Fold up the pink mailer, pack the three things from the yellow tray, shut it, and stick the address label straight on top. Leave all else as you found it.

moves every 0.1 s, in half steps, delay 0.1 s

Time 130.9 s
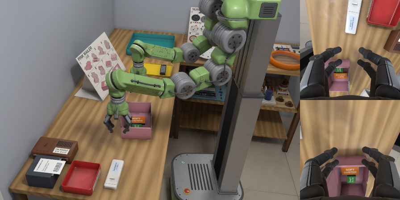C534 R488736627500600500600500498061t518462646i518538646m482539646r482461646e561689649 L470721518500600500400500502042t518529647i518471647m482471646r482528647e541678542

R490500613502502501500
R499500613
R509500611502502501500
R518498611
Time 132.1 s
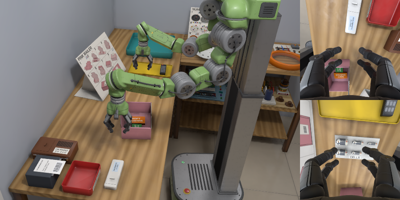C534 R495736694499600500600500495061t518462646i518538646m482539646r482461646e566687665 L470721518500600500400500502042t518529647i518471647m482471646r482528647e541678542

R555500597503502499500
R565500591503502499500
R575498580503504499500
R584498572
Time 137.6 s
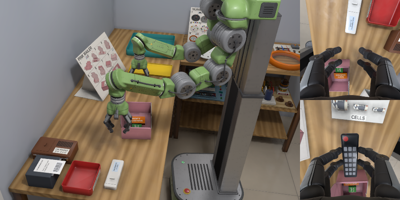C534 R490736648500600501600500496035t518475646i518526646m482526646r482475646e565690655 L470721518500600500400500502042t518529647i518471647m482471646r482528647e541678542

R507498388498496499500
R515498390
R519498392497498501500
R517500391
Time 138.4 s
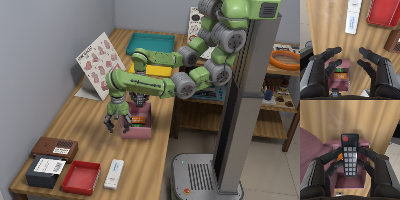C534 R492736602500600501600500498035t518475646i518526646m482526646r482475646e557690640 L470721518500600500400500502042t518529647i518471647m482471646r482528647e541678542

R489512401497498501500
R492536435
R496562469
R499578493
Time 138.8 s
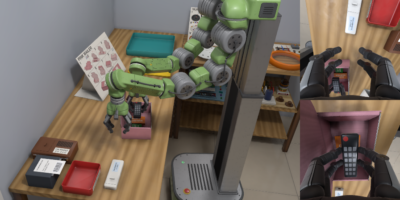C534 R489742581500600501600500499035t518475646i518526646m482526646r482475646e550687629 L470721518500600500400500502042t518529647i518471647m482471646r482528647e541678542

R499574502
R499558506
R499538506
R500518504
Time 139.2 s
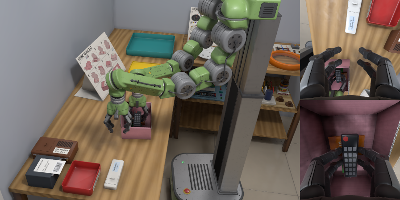C534 R489756581500600501600500499035t518475646i518526646m482526646r482475646e550691628 L470721518500600500400500502042t518529647i518471647m482471646r482528647e541678542

hold
hold
hold
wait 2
R500498504
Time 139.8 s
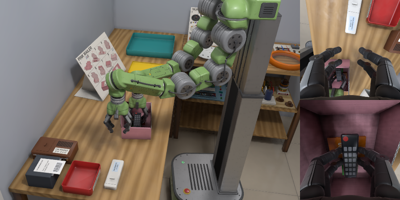C534 R489757581500600500600500499035t518475646i518526646m482526646r482475646e550691629 L470721518500600500400500502042t518529647i518471647m482471646r482528647e541678542

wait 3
Rt500506499i500491498m500492498r500508498
Rt500499500i500499500m500499500r500501500
Ri500501500m500501500r500499500
Rt500499500i500502500m500502500r500499500
Rt500499500i500502500m500502500r500498500
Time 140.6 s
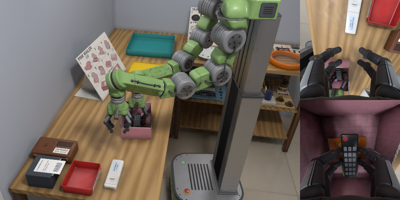C534 R489757581500600500600500499038t518473647i518528647m482527647r482473647e550691629 L470721518500600500400500502042t518529647i518471647m482471646r482528647e541678542

Rt500497500i500502500m500502500r500498500
Rt500495500i500504500m500504500r500496500
Ri500503500m500503500
hold
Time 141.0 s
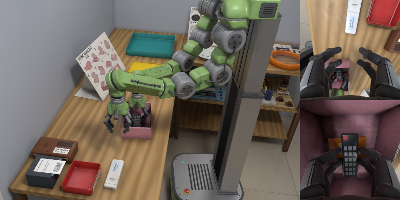C534 R489757581500600500600500499045t518470647i518531647m482530647r482470647e550691629 L470721518500600500400500502042t518529647i518471647m482471646r482528647e541678542

hold
Rr500499500
hold
R502478501
R502442501
R503412504
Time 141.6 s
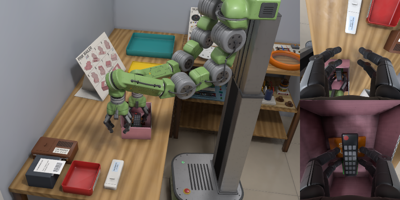C534 R489756581500600500600500499047t518468647i518532647m482532647r482468647e550691629 L470721518500600500400500502042t518529647i518471647m482471646r482528647e541678542

R503404508
R505412530
R508432563
R510454593
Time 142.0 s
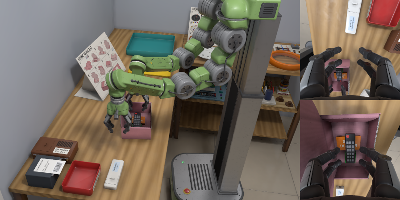C534 R489736585499600500600501499047t518468647i518532647m482532647r482468647e551688630 L470721518500600500400500502042t518529647i518471647m482471646r482528647e541678542

R510466609
R512472615
R511474617
R503476615
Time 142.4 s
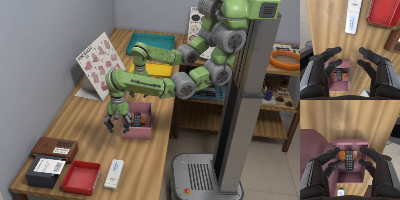C534 R491729606499600499600501499047t518468647i518532647m482532647r482468647e557688640 L470721518500600500400500502042t518529647i518471647m482471646r482528647e541678542

R489474612
R466476602
R440478588
R421480573
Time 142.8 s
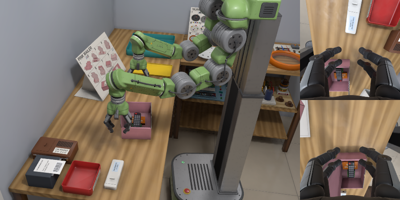C534 R487724627500600499600500499047t518468647i518532647m482532647r482468647e559685648 L470721518500600500400500502042t518529647i518471647m482471646r482528647e541678542

R408478562
R426482547
R462490525502500501500
hold
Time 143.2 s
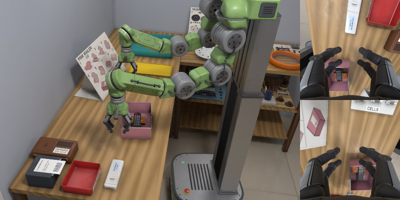C534 R471721639501600500600499499047t518468647i518532647m482532647r482468647e545679650 L469721518500600500400500502042t518529647i518471647m482471646r482528647e541678542

hold
hold
hold
R500500500
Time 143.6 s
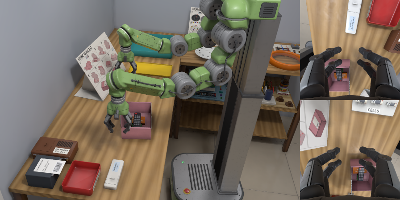C534 R471721639500600500600500499047t518468647i518532647m482532647r482468647e544679650 L470721518500600500400500502042t518529647i518471647m482471646r482528647e541678542

R498502499
R501502498
hold
hold
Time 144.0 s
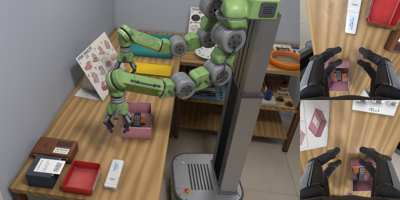C534 R471721638500600500600500499047t518468647i518532647m482532647r482468647e544679650 L470721518500600500400500502042t518529647i518471647m482471646r482528647e541678542

hold
hold
R502498505 L502498505
R501498507 L501498507 B500502500
R501498512 L502498510 B500505499
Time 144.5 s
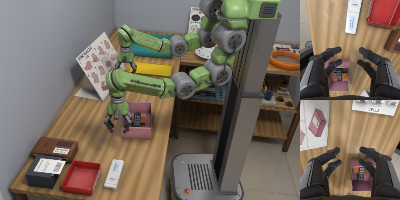C534 R471721638500600500600500499047t518468647i518532647m482532647r482468647e544679650 L470721518500600500400500502042t518529647i518471647m482471646r482528647e541678542

R500500513 L501498512 B499507499
R501498514 L501498514 B499509499
R501498516 L501498519 B499510500
R500498522 L501498523 B499512500
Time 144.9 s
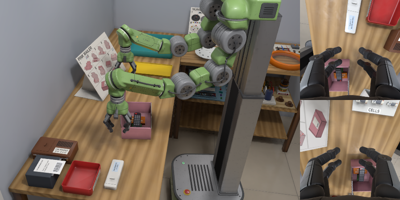C534 R471721639500600500600500499047t518468647i518532647m482532647r482468647e545679649 L470721519500600500400500502042t518529647i518471647m482471646r482528647e541678541

R498500526 L500500525 B498513499
R498500529 L499500527 B498514499
R498498529 L500498530 B498515499
R498498529 L499498531 B498516499
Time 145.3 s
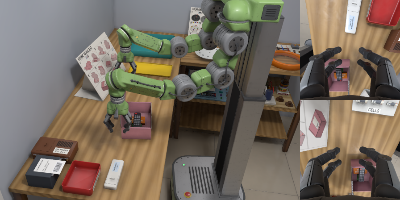C534 R471721639500600500600500499047t518468647i518532647m482532647r482468647e545679645 L470721519500600500400500502042t518529647i518471647m482471646r482528647e542678538

R497498532 L499498531500498500500 B498517499
R497498532500498500500 L499498531 B499517499
R498498533 L499498531 B499517499
R497498532 L499500531 B498517499
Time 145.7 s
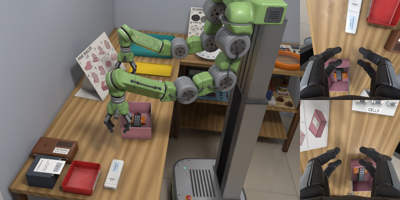C534 R471721639500600500600500499047t518468647i518532647m482532647r482468647e545678641 L470721519500600500400500502042t518529647i518471647m482471646r482528647e543679534

R498500530 L499500531 B498517499
R500498530 L502498530 B498516499
R500498530 L500498530 B498515499
R498498529 L499498527 B498514499
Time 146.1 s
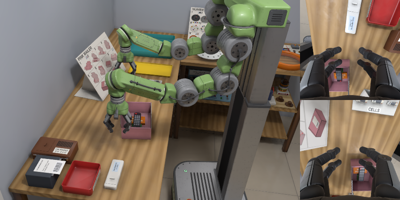C534 R471721639500600500600500499047t518468647i518532647m482532647r482468647e545678637 L470721519500600500400500502042t518529647i518471647m482471646r482528647e544679530

R499500524 L500498525 B499513499
R498500521 L500498522 B499512499
R499498520 L500498518 B499510499
R501498516 L501498516 B499508499
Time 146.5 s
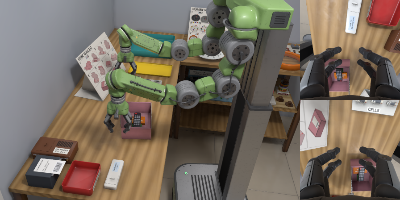C534 R471721639500600500600500499047t518468647i518532647m482532647r482468647e545678633 L470721519500600500400500502042t518529647i518471647m482471646r482528647e544680527

R502498513 L502498513 B500506500
R502500510 L503498511 B500505500
hold
hold
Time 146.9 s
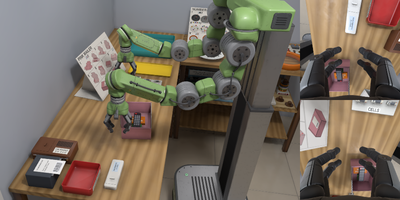C534 R471721639500600500600500499047t518468647i518532647m482532647r482468647e545677631 L470721518500600500400500503042t518529647i518471647m482471646r482528647e544680525

hold
hold
R503500456t500505500i500495500m500495500r500505500 L504498536500498500500t500495500i500505500m500504500r500495500
R503500413 L502498569
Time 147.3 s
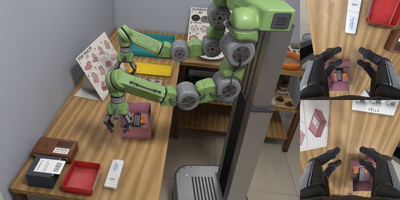C534 R471721639500600500600500499047t518468647i518532647m482532647r482468647e545677631 L470721519500600500400500503042t518529647i518471647m482471646r482528647e544680525

R503500404t500505500i500495500m500495500r500505500 L503500581500498500500t500495500i500505500m500504500r500495500
R502500424t500505500i500495500m500495500r500505500 L502498569500498500500t500495500i500505500m500504500r500495500
R501500437t500505500i500495500m500495500r500505500 L501498557t500495500i500505500m500504500r500495500
R504498446t500505500i500495500m500495500r500505500 L501498550t500495500i500505500m500504500r500495500
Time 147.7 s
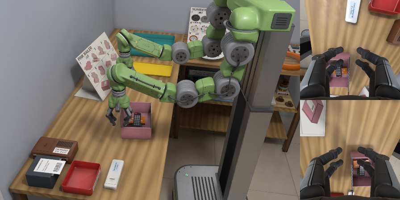C534 R471721624500600501600500499037t518473647i518527647m482527647r482473647e545678625 L470721531500600500400500501032t518524647i518476647m482475646r482524647e544680530

R503498465t500505500i500495500m500495500r500505500 L503500547t500495500i500505500m500504500r500495500
Rt500505500i500495500m500495500r500505500 L503498542t500495500i500505500m500504500r500495500
R503498499499498502500t500505500i500495500m500495500r500505500 L504498527t500495500i500505500m500504500r500495500
Rt500505500i500495500m500495500r500505500 Lt500495500i500505500m500504500r500495500
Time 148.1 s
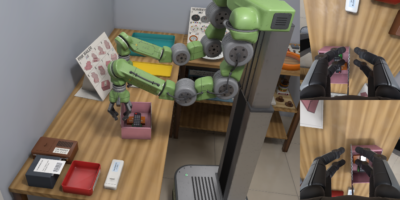C534 R470722615500600500600500498025t518480647i518521647m482521647r482479647e545678622 L470721541500600500400500501020t518517647i518482647m482480646r482518647e544681534

Rt500505500i500495500m500495500r500505500 Lt500495500i500505500m500504500r500495500
Rt500505500i500495500m500495500r500505500 L501498498t500495500i500505500m500504500r500495500
Rt500505500i500494500m500495500r500505500 Lt500495500i500505500m500504500r500494500
Rt500505500i500494500m500495500r500505500 Lt500495500i500505500m500504500r500494500
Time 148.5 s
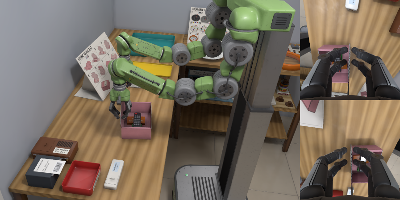C534 R471722615500600500600500499011t518487647i518515647m482514647r482486647e545679622 L470721544500600500400500501006t518510647i518488647m482485646r482511647e544681534

Rt500505500i500494500m500495500r500505500 Lt500495500i500505500m500504500r500494500
Rt500505500i500494500m500495500r500505500 Lt500500499i500501500m500504501
Rt500504500i500497500m500495500r500505500 Lt500501499i500500499m500504500r500499499
R502498501500504500500t500505498i500492497m500493497r500506497 L504500500500498500500m500505500
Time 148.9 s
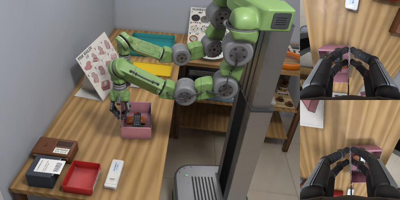C534 R471722615500600500600500499001t518492647i518509647m482510647r482491647e545679622 L470721544500600500400500501000t518507647i518490648m482489646r482506647e543680534

R506500501500516500500t500514492i500479489m500480489r500518490 L508500502500484500500t500495498i500509496m500507497r500491496
R512500499500530500500t500522486i500468479m500469480r500528481 L512498502500470500500t500485494i500522490m500519490r500477489
R514498499500538500500t500524485i500466477m500467478r500531479 L514498503500462500500t500477488i500532481m500530481r500467479
R515498497500540500500r500530481 L517498502500460500500t500476486i500533479m500533478r500465477e509502500
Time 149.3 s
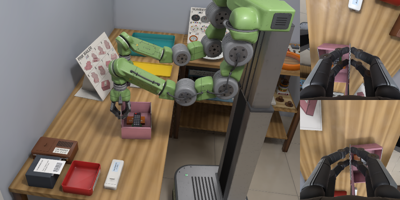C534 R471722615500600500600500492000t518494647i518507647m482508646r482494646e546679622 L471721544500600500400500494000t518507646i518492646m482491647r482506647e544681534

R516498495500540500500t500523486m500468479 L516498504500460500500e509500500
R514498494498540499500r500529481 L515498506500460500500r500467477e509496500
R514498494498540499500 L514498507500460500500e506500501
R513498493500540500500 L514498507500460500500e506498501
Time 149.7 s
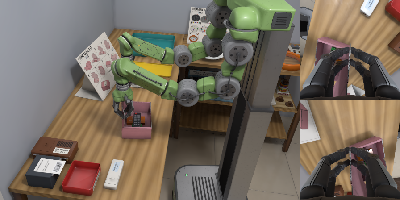C534 R474722614500600500592500462000t518494646i518507646m482507646r482495645e548681622 L474721544500600499407500463000t518506646i518493646m482491646r482504646e547682534

R515498490500540500500e508502497 L511498508500460500500e508496502
R513498489500540500500e506500497 L511498508502460501500e508498502
R513498489499540502500 L512498511502460501500
R513498489500540500500 L514498512500460500500
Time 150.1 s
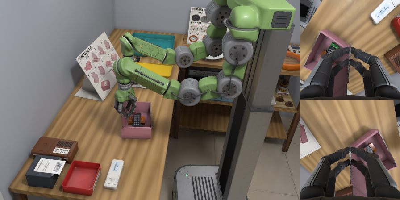C534 R476722613500600500578500437000t518494646i518507646m482507646r482495645e550682622 L476721545500600499421500439000t518506646i518493646m482492646r482504646e549681534

R511496488498540499500 L511498513500460500500
R509498487498540499500 L509498514500460500500
R509498487500540500500 L509498514500460500500
R509498487500538500500 L509498514502460501500
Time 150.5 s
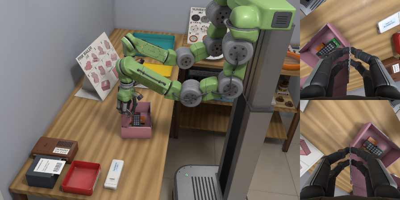C534 R478722611500600500560500420000t518494646i518507646m482507646r482495645e551684621 L478721547500600499439499421000t518506646i518493646m482492646r482504646e550683535

R508498484499538502500 L509498514502460501500
R508498484499540502500 L508498515502460501500
R510498485499540502500 L508498515501462503500
R510500485498538504500 L510500515502462505500
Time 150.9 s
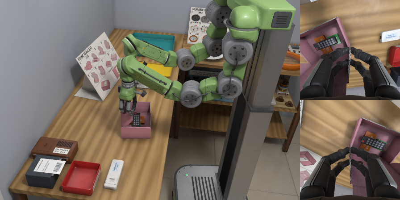C534 R479722609499600500535501406000t518494646i518507646m482507646r482494645e551685621 L479721549500600499464499407000t518506646i518493646m482492646r482504646e551685536

R513500484498538508500 L513500514503462508500
R515502485496536512500 L515502515503464511500
R521504486496534516500 L519504515503466515500
R524508488497530523500 L525508513504470522500
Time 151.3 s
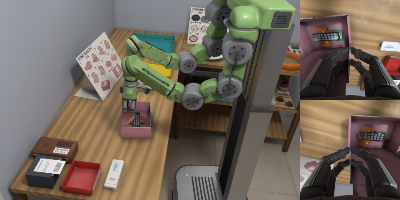C534 R481722606496600500508501400000t518494646i518507646m482507646r482494645e554690620 L480722552496600500490499400000t518506646i518493646m482492646r482504646e554689536

R531514489498522530500 L531514510502478530500
R533518493497514535500 L535518507502486535500
R537520495498506538500 L536522505503492538500
R536524496497502539500 L535524503502498539500
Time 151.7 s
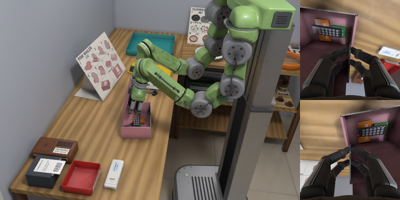C534 R486725604476597501488498401000t518494646i518507646m482507646r482494645e567700621 L486724554476597499511502401000t518506646i518493646m482492646r482504646e567699535

R533526497499496540500 L533528502499504540500
R532528499504494540500t500523485m500469480r500529482e568516520 L531530501496508541500e622496458
R530530500505492541500 L530532500496508541500
R527532501504492543500 L528534499496508541500
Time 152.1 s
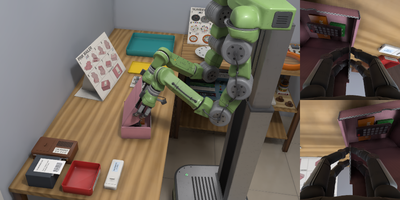C534 R492730605451587501489495401000t518494646i518507646m482507646r482494645e588707627 L491730554450587499509504400000t518506646i518493646m482492646r482504646e589704528

R527536501503492542500 L526536498496506541500
R522532500503494538500 L522534500496506538500
R514520499502496526500 L515524501498504526500
R506508497
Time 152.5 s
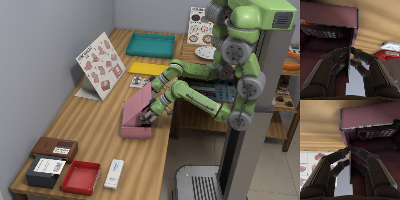C534 R495736605431573501494496400000t518494646i518507646m482507646r482494645e609706636 L495735553431573499505504400000t518506646i518493646m482492646r482504646e607703519

hold
hold
Lt500482490i500526486m500525486r500474484
Lt500494497i500509496m500509496r500490496
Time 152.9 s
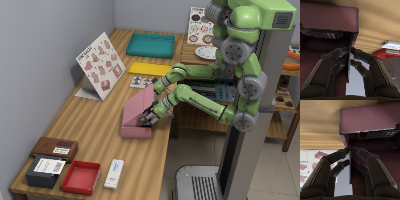C534 R496737605426567501495496400000t518495646i518507646m482506646r482494645e611705638 L496737553426567500504504400000t518506646i518493646m482492646r482504646e610702517

Lt500501500i500499500m500499500r500501500
Lt500501500i500499500m500499500
Lt500501500i500498500m500498500r500501500
Lt500502500i500498500m500498500r500501500
Lt500505500i500494500m500495500r500506500
Lt500512500i500489500m500489500r500514499
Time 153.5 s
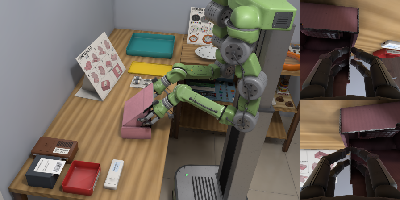C534 R497737605426567501495496400000t518495646i518507646m482506646r482494645e611705638 L496737553426567500503504400003t518509647i518491646m482489646r482508647e610702517

Lt500519499i500485500m500484500r500521498
Lt500517499i500486500m500486500r500517499
Lt500508500m500492500r500509500
hold
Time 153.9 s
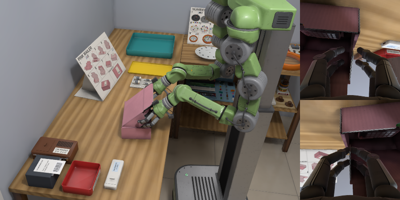C534 R496737605426567501495496400000t518494646i518507646m482507646r482494645e611705638 L496737553426567500503504400035t518527646i518477646m482475646r482525646e610702517

hold
Lt500499500
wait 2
L505494498
L532472499500502500500
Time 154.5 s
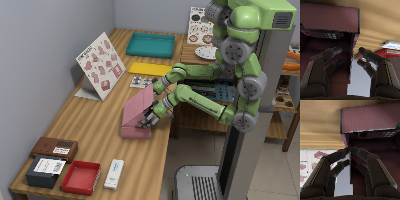C534 R496737605426567501495496400000t518494646i518507646m482507646r482494645e611705638 L496737553426567500503503400040t518528646i518472646m482472646r482528646e610702517

L558450492498504499500
L551450459497504489500
L526462425498506478500
L496472418500506470500
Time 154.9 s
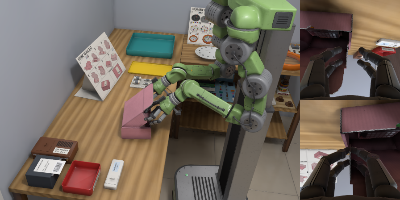C534 R497737604426567501495496400000t518494646i518507646m482507646r482494645e611705638 L505729548429570501501502400040t518528646i518472646m482472646r482528646e616699513

L476478433502506467500
L457480461502504462500
L446480487500502462500
L436480505500500462500
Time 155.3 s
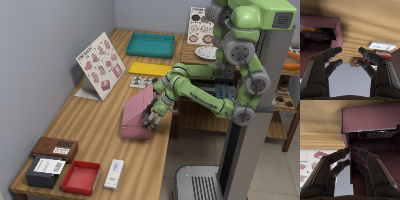C534 R497737604426567501496496400000t518494646i518507646m482507646r482494645e611705638 L502725537444583504497503400040t518528646i518472646m482472646r482528646e608700526

L436482514503500461500
L436488527503500461500
L438494544502500462500
L443504565502500467500
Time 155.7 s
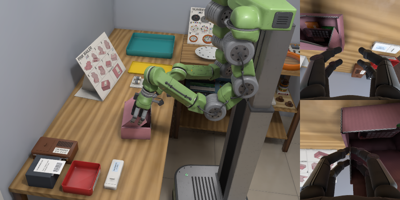C534 R497737604426567501495497400000t518494646i518507646m482507646r482494645e611705638 L488722541472596505498505400040t518528646i518472646m482472646r482528646e577697530

L448516581502500470500
L452524590503500472500
L460526589503500477500
L484534569502500483500
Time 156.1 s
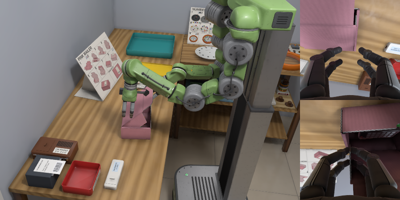C534 R496737604426567501495497400000t518494646i518507646m482507646r482494645e611705638 L477726557493600506499506400040t518528646i518472646m482472646r482528646e554689536

L507540542501500489500
Rt500523486i500467477r500528483 L516530517
hold
hold
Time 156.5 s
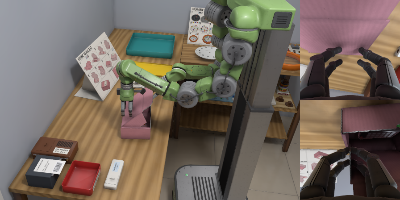C534 R496737605426567501496496400000t518494646i518507646m482507646r482494645e611705638 L477731565500600506499506400041t518528646i518472646m482472646r482528646e549688540

hold
Rt500518490i500474484m500476486r500522488
Rt500506497i500490496m500491496r500508497 L503502499
Rt500499500i500501500m500501500r500499500
Rt500499500i500501500m500501500r500499500
Rt500499500i500502500m500501500r500499500 Lt501499501
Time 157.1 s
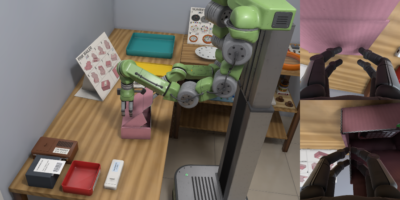C534 R496737605426567501495496400000t518493646i518507646m482508646r482493646e611705638 L477731565500600506499506400040t518528646i518472646m482472646r482528646e549689540

Rt500499500i500502500m500501500r500498500
Rt500495500i500506500m500505500r500494500
Rt500488500i500511500m500512500r500487500
Rt500480499i500516500m500516500r500484500
